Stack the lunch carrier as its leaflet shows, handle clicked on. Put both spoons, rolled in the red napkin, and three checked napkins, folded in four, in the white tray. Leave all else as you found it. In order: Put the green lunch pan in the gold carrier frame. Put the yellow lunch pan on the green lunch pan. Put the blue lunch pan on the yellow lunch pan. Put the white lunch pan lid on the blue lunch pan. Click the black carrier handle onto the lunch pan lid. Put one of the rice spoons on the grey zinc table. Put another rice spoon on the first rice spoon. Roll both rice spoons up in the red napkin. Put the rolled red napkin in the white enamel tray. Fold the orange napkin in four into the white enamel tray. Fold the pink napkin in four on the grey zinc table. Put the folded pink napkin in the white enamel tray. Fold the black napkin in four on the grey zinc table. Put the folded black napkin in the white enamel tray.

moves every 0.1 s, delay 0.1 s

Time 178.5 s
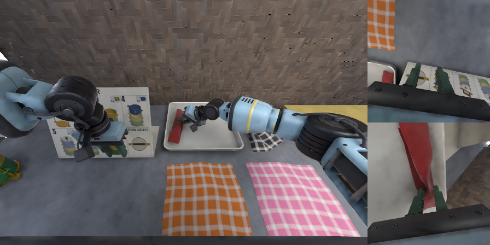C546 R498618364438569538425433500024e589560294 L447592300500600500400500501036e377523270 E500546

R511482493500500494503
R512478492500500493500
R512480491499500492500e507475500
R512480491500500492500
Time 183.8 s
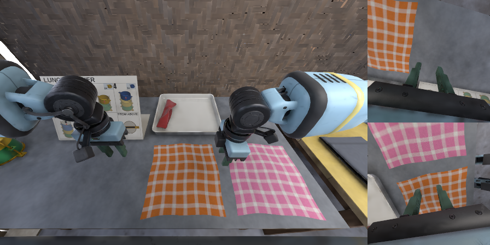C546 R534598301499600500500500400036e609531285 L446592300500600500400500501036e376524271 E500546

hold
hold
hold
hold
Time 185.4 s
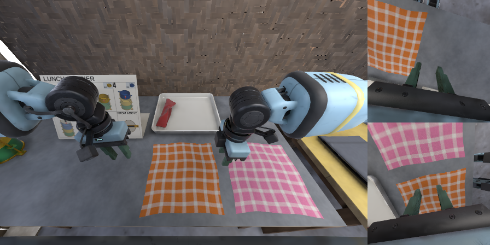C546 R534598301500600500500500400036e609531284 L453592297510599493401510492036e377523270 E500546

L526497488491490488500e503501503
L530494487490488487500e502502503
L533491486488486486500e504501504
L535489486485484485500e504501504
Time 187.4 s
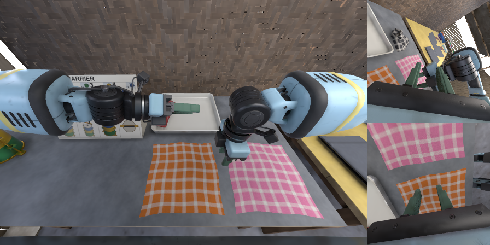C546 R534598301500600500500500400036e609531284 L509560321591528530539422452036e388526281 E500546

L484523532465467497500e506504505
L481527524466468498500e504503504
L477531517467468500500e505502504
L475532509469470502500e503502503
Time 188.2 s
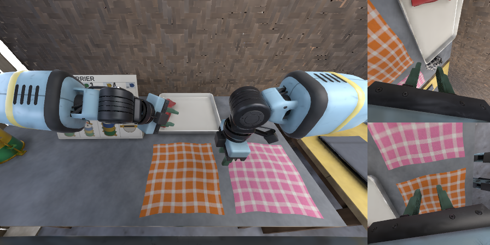C546 R534598301500600500500500400036e609531284 L490585330547573549533434567036e391528284 E500546

L476523476477480508500e504501502
L476520473478482509500e503501502
L477517472479485510500e503502503
Re501498500 L480512472481487510500e503501502
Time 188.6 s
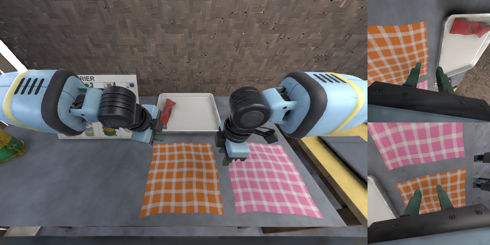C546 R534599301500600500500500400036e609531284 L479594319525591532518463591036e391530285 E500546

L482509472483489509500e503501502
L483506473485491509500e501502502
L485502476487492508500
L487503478488494507500
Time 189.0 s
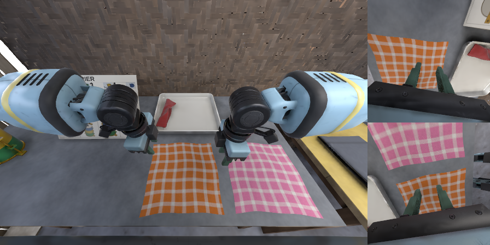C546 R534599301500600500500500400036e609530284 L472597308509599513507487599036e392530285 E500546

L490501482490495506500
L492500486493496505500
L494500490495497504500
L496500494497499503500e500503501
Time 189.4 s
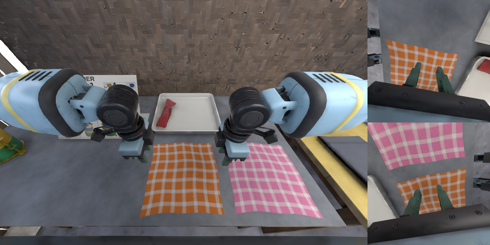C546 R534599301500600500500500400036e609530284 L468597301501600502501498600036e393529285 E500546

L498500497498500501500
hold
hold
hold
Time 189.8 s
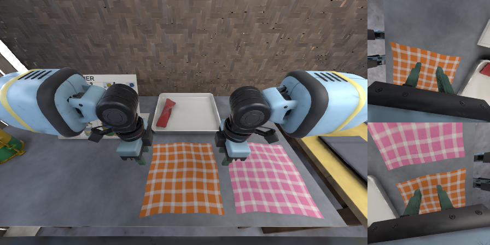C546 R534598301500600500500500400036e609530284 L467597300500600500501500600036e392530285 E500546

R499515500 L500515499
R499529500 L500531498
R498536500 L500538498
R498535500 L500536499
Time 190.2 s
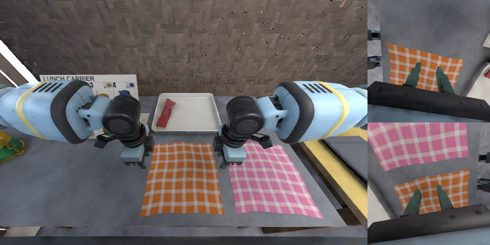C546 R534608301500600500500500400036e608535285 L467607300500600500501500600036e393536286 E500546

R498535499 L499537498e505517504
R499533499 L499535498
R499523500 L500525499501499500500
R500515500 L500516499
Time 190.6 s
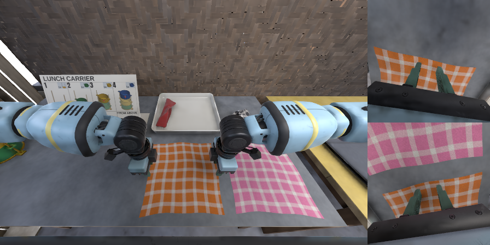C546 R533621300500600500500500400036e606543287 L467621299500600500501500600036e394543288 E500546

R500510500 L500510500500500500500
R500510500 L500510500
R500510500 L500509500
R500509500e497502501 L500509500
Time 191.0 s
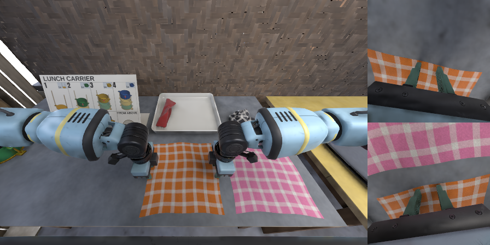C546 R533626301500600500500500400036e606546287 L467625299500600500501500600036e395545288 E500546

R500505500 L500506500
hold
hold
R500500500500500500497
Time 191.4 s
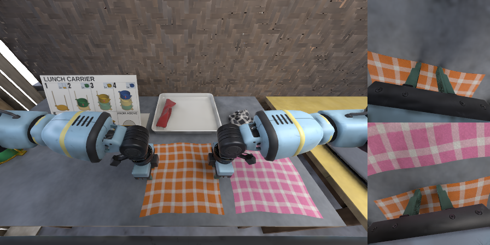C546 R533627301500600500500500400036e605546288 L467627299500600500501500600036e395546288 E500546

R500500500500500500509
hold
R500501500
R500502500 L500502500
R500502500
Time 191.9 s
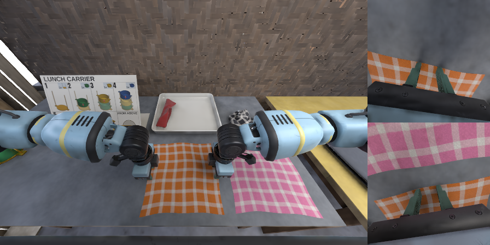C546 R533628301500600500500500400035e605546288 L467628299500600500501500600036e395547288 E500546

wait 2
R500502500500500500494 L500502500500500500494
hold
L500502500500500500490
hold
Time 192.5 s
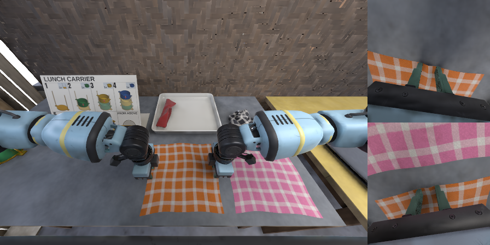C546 R533628301500600500500500400029e605546288 L467628299500600500501500600023e395547288 E500546

R500502500500500500496 L500502500500500500505
hold
hold
hold
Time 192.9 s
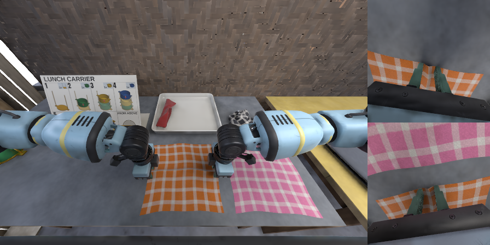C546 R533628301500600500500500400026e605546288 L467628299500600500501500600027e395547288 E500546

R500502500500500500496 L499502500500500501494
hold
L500502500500500500500
hold
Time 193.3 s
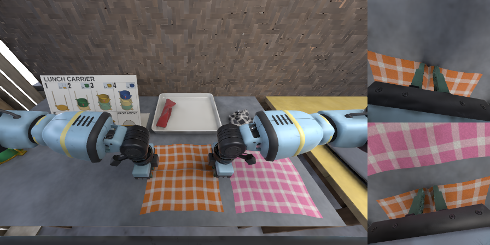C546 R533628301500600500500500400022e605546288 L467628299500600500501500600021e395547289 E500546

R500502500500500500495 L500502501500500500496
hold
hold
hold
R501502500500500499495 L500502500500500500495
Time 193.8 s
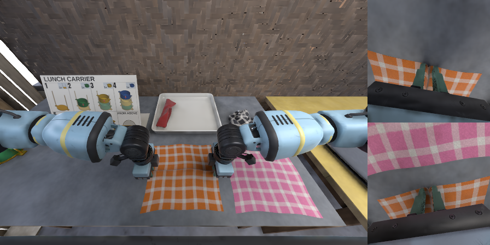C546 R533628301500600500500500400017e605546288 L467628299500600500501500600017e395547289 E500546

hold
hold
hold
R500502500499500500497 L500502500500500500497
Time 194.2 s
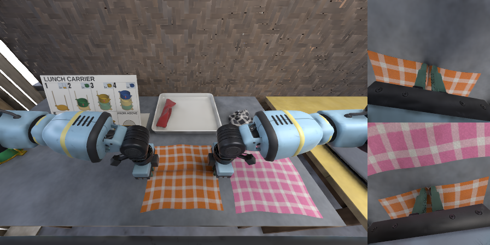C546 R533628301500600501499501400012e605546288 L467628299500600500501500600012e395547289 E500546

L499502500500500500497
R500502500500500500500
hold
L500502500
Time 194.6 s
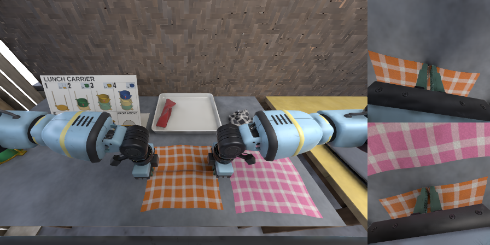C546 R533628301500600500499500400008e605546288 L467628299500600500501500600008e395547288 E500546

R500502500500500500497 L500502500500500500497
hold
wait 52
R500498500 L500498501
R500494500 L500493501
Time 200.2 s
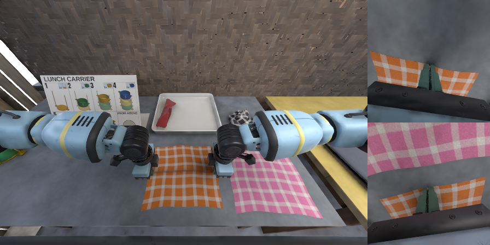C546 R533627301500600500499500400002e605546288 L467627299500600500501500600002e395546288 E500546

R500490500 L500490502
R500489500 L501489502
R500487501 L501486503
R500484503 L500484503
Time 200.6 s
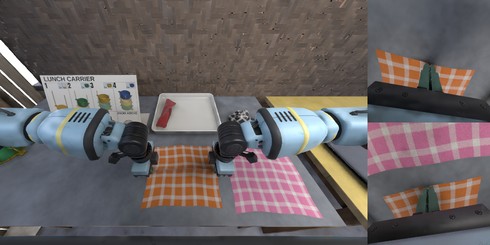C546 R533623301500600500499500400002e606544288 L467623300500600500501500600002e395544288 E500546

R500482505 L500483504
R500483505 L500483505
R500483505 L500483505
R500483506 L500482506e502489500
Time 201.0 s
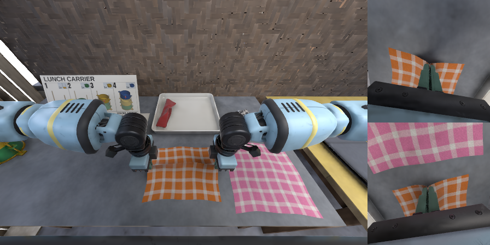C546 R533616303500600500499500400002e607540287 L467616302500600500501500600002e394540288 E500546

R500482509e499488500 L500482509e501486499
R500482512e498487500 L500482512e503488500
R499481515 L500481515e502491500
R500482515 L500482514
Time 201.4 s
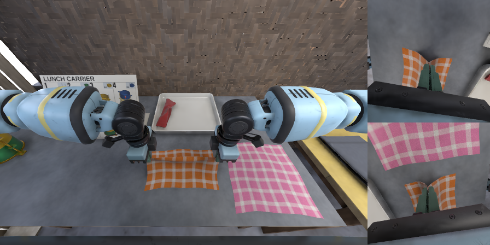C546 R533608307500600500499500400002e606535287 L467608306500600500501500600002e394535287 E500546

R500481514 L500481514
R500481514 L500480515
R500481515 L501481514
R500482515 L500482515
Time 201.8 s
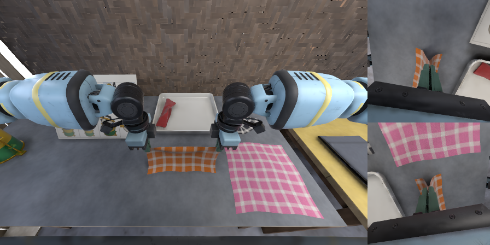C546 R533599313500600500499500400002e605532287 L467599312500600500501500600002e396532287 E500546

R500486518 L500486518
R500489522e493494503 L500489522
R500492523e491495504 L500491523
R500492523e491496504 L500491523
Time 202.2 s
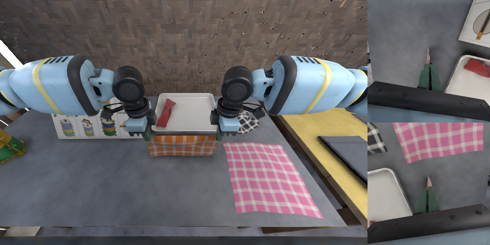C546 R533593321500600500499500400002e602529288 L468593320500600500501500600002e398530289 E500546

R500491523 L500492523
R500491523 L500492523
R500495520502500500500 L500495520502500500500e507497503
R500499517503500500500 L500498517504500500500e505496502
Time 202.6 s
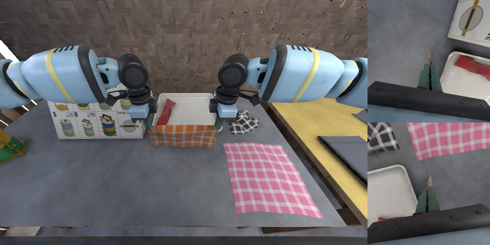C546 R533590331500600500499500400002e598529290 L468590330500600500501500600002e402529290 E500546

R501500516504500500500 L500500515504500500500
R501500515504500500500 L500500515504500500500
R500500515504500500500 L500500516504500500500
R499500515504500500500 L500500515504500500500
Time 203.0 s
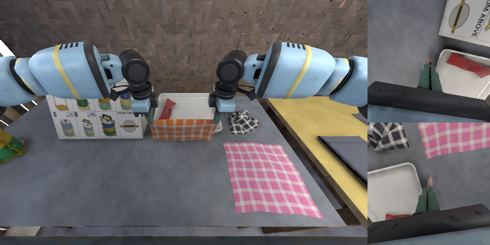C546 R533590338500600505499505400002e597530291 L468590337500600506501494600002e404529291 E500546

R500500509503500500500 L500500509
R500500503
L500500500
hold
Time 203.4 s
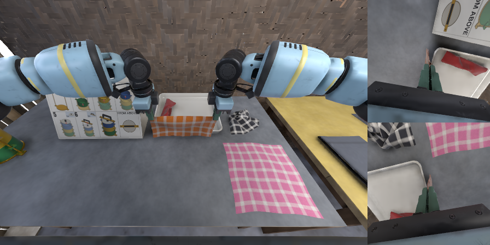C546 R533590341500600509499509400002e596530291 L468590340500600509501491600002e404530292 E500546

hold
hold
hold
R501500500
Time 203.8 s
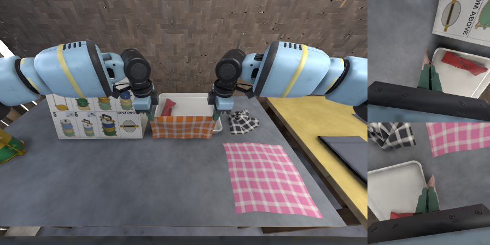C546 R533590341500600509499509400002e596530291 L468590340500600509501491600002e404530292 E500546

hold
hold
hold
hold
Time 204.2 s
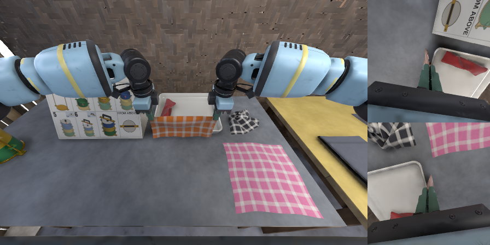C546 R534590341500600509499509400002e596530291 L468590340500600509501491600002e404530292 E500546

hold
hold
hold
hold
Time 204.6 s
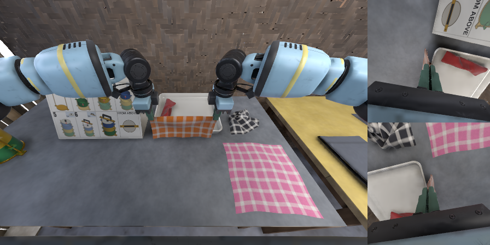C546 R534590341500600509499509400002e596530291 L468590340500600509501491600002e404530292 E500546

hold
R500504497502500500500 L500504497503500500500
R500508493505500500500 L500508493505500500500
R500510490506500500500 L500510491506500500500
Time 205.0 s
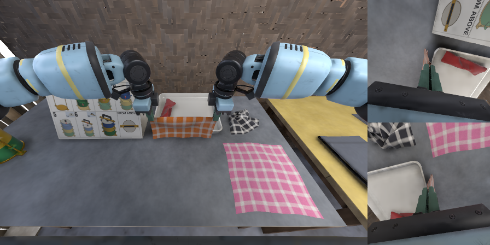C546 R534592340500599512499512401002e598530290 L468592339500599512501488599002e403530291 E500546

R500510490506500500500 L500510491506500500500
R500511490506500500500 L500511491506500500500
R500512489507500500500e508499496 L500512490506500500500e493499496
R500512488507500500500 L499512488507500500500e493501496
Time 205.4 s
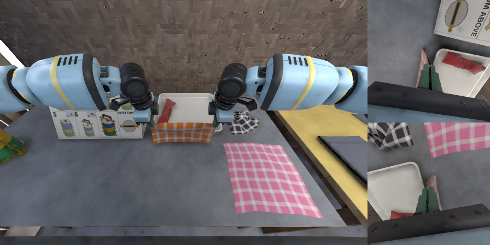C546 R533597335500598522499522402002e602531288 L468596335500598521501479598002e399531289 E500546

R500511488507500500500 L500511488507500500500e492503496
R500512488507500500500 L500513488507500500500e494503497
R500512489507500500500 L500512489507500500500e494502497
R500513488506500500500 L500512488507500500500e495506498
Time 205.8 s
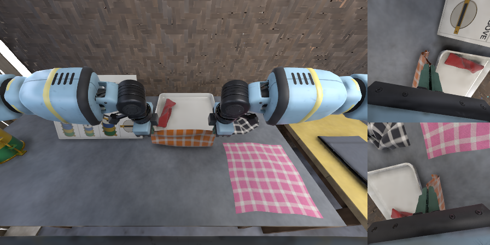C546 R533601331500595531499531405002e604532288 L468601330500595531501469595002e397532288 E500546

R500512488506500500500 L500512489507500500500e497507499
R500511488507500500500 L500512488507500500500
R500512487508500500500 L499512488507500500500
R500513487508500500500 L499513487507500500500
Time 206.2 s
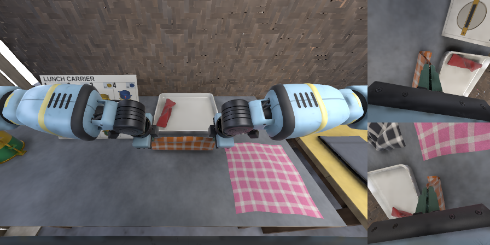C546 R533607325500591542500542409002e606535287 L468607325500591542501458591002e395535287 E500546

R500512487507500500500 L500513487508500500500
R500512487507500500500 L500513487508500501500
R500513487508500500500 L500512487507500501500
R500513487508500500500 L500512487507500500500
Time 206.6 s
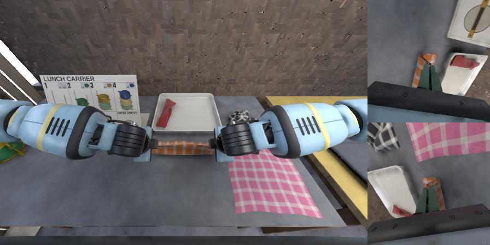C546 R533612320500586552500552414002e606539287 L467612319500586552501448586002e395539288 E500546

R500512487507500500500 L500512487508500500500
R500510487507500500500 L500511487507500500500
R500508488506500500500 L500509488506500500500
R500508488506501500500e494508504 L499508488506500500500
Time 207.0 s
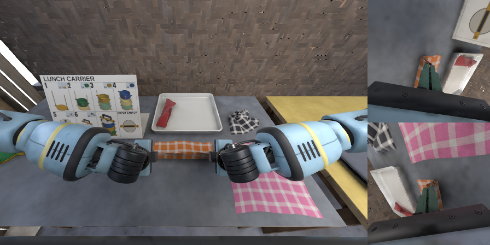C546 R533616314500580560499560420002e605545288 L467616313500580560501440580002e395545289 E500546

R500508488506501499500 L500507488506500500500e506509503
R500508488506500499500 L500508488506500500500
R500508488506500500500 L500508489506500500500
R500508488506500500500 L500509488505500501500
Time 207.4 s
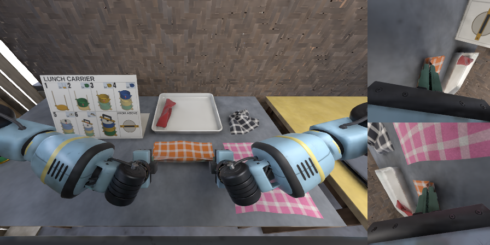C546 R533620309500574567499567426002e602549289 L467620308501574567500433574002e398550290 E500546

R500507488505500500500 L500507488505500501500
R501505493503500500500 L500505492504500500500
hold
R500500500
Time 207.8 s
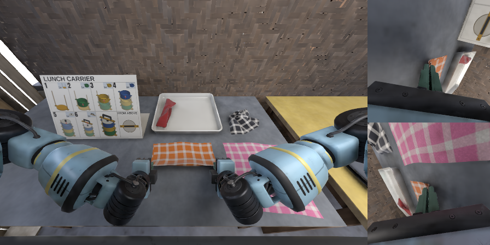C546 R533622306500571571499571429002e601553290 L467622305501570571501429570002e400554290 E500546

hold
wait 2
R500500499500500500518 L500500499500499500518
R500500497500500500519 L500500497500499500519
R500499495 L500498495
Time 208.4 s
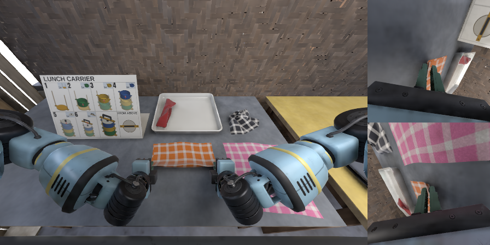C546 R533622305500571571499571429013e601553290 L467622305500570571500429570016e400554290 E500546

R500497494 L500497494
R500496493 L500496493
R500495493499500500505 L500495493499501500505
R500490493495500500500 L500490493495500500500
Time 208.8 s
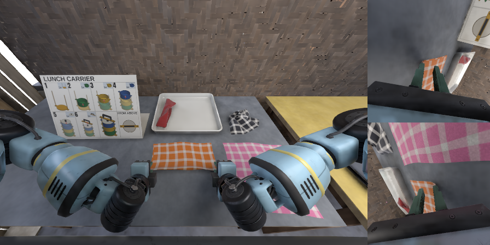C546 R533620302500571570499570429026e601553290 L467620302500571571500429571026e400554290 E500546

R500484494491500500504 L500486495491500500504e496481499
R500482494489500500500 L501490497493500500500e497485500
R500483494489500500500
R500489496493500500500
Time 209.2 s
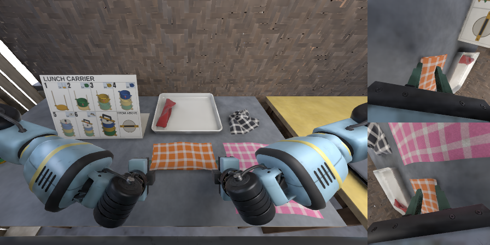C546 R533613299500581559499559419030e604546289 L467616300500577564500436577030e399549290 E500546

hold
hold
hold
R499498505495499499500 L501497503494499500500
R499495511490498499503 L501493506488498499503
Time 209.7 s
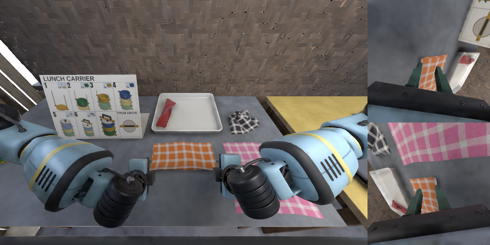C546 R533612299500582557500557418030e605544288 L467616300500577563500437577030e398548290 E500546

R499492514488497499500e507482494 L501490508485497498500
R499493513488497499500e504482496 L501491507485497498500
R498492514489497499500e504487497 L502491506485498498500
R499493513489497499503e501491498 L502491506485498498503
